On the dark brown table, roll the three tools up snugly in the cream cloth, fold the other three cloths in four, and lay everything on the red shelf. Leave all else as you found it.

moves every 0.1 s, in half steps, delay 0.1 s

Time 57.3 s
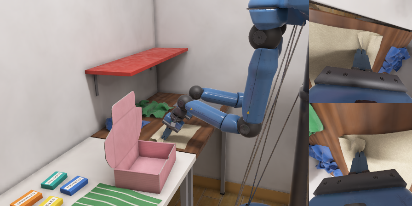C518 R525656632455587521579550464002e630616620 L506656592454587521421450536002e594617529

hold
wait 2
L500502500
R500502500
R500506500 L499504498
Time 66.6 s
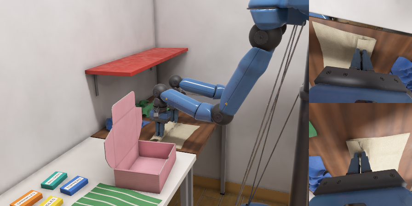C518 R523652637495600502591506459010e604606626 L501652590495600503409494541009e570609544

hold
hold
hold
R505504497 L504500498
R509504496 L507502497
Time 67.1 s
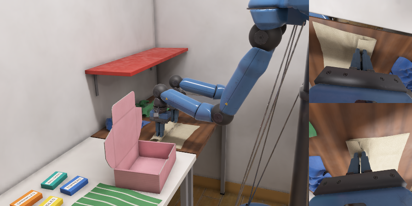C518 R523652637495600502591506459010e604606626 L501652590495600503409494541009e570609544

R513504494 L511502495
R515506493 L513502494
R515506493 L513504494
R515504493 L513504494
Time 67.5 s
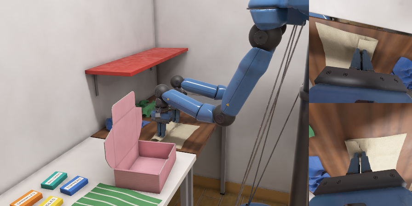C518 R525652636494600502591506459010e607608625 L504652589495600503409494541009e572610543

R515506493 L513504494
R515506495 L513504494
R515506495 L513502494
R513506494 L513502494
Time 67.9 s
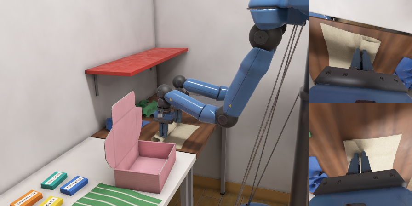C518 R528652635495600502591506459010e610609625 L507652587495600503409494541009e575611541

R509504496 L507502497
L504500498
hold
hold
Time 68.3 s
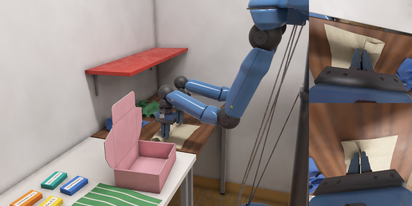C518 R530653634495600502591506459010e611610624 L508652587495600503409494541009e576612541

hold
hold
hold
hold
